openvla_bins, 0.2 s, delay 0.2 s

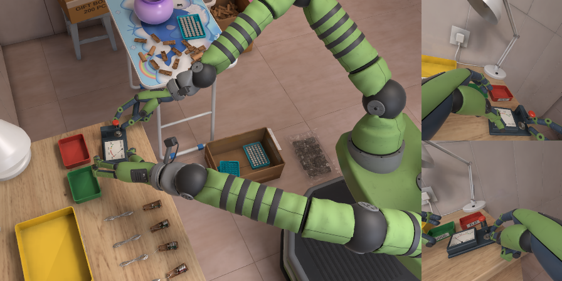R -209 -21 1244, -38 90 20, -92 -39 0, 0, tips 24 83 133, 23 107 144, 5 30 67. L -223 39 1128, -36 -27 89, 93 -22 31, 77, tips 20 -18 147, 23 -110 144, 6 -110 144. Camera 1042, 6 -55 -83

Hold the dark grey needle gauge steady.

130 123 120 154 131 133 0 128 128 128 128 128 128 128 128 128 126 129 140 128 128 128 167 128 128 128 128 128 128 128 128 128
